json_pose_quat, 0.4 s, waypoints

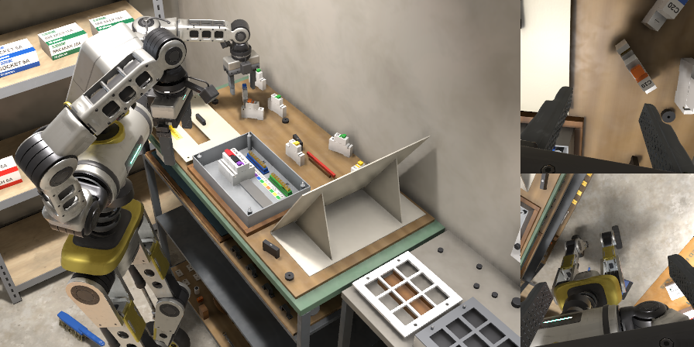R 297 -167 533, 0 0 -100, 0 -100 0, 110. L 245 604 159, 0 -1 -100, 80 61 -1, 64. Base. Camera 664 -1083 1281, -16 74 -66, 98 19 -3
{"right": {"position": [0.297, -0.167, 0.533], "rotation": [0.001, -1.000, 0.000, -0.001], "gripper": 0.110}, "left": {"position": [0.245, 0.604, 0.159], "rotation": [0.001, 0.444, 0.896, -0.004], "gripper": 0.064}, "base": [0.000, 0.000, 0.000]}

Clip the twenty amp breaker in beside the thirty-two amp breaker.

{"right": {"position": [0.298, -0.167, 0.533]}, "left": {"position": [0.230, 0.680, 0.154], "rotation": [0.000, 0.083, 0.997, -0.003]}}
